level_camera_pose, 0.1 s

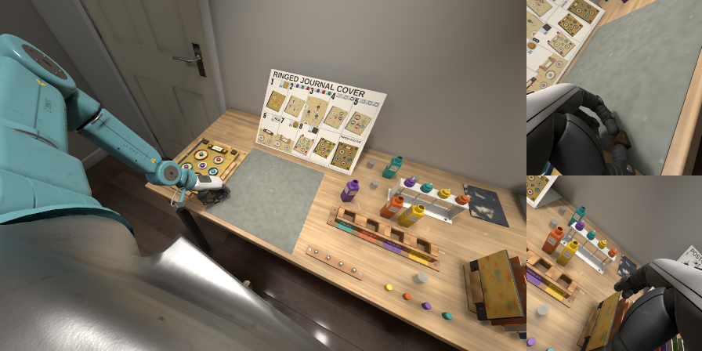R 446 369 40, 0 100 0, 56 0 83, 96, tips 15 -12 123, 21 106 124, 4 106 125. L -166 597 374, 0 100 0, -86 0 -52, 6, tips 19 -31 106, 21 -61 109, 6 -44 66. Base. Head 34 51. Camera 598, 0 78 63, 100 0 0
R611592260500600500556500583096t500500500i500500500m500500500 L458649344500600500414500448006t500500500i500500500m500500500 B500500500 E500500

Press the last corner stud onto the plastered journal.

L458646343500600500414500448000t500487493i499515491m500500498
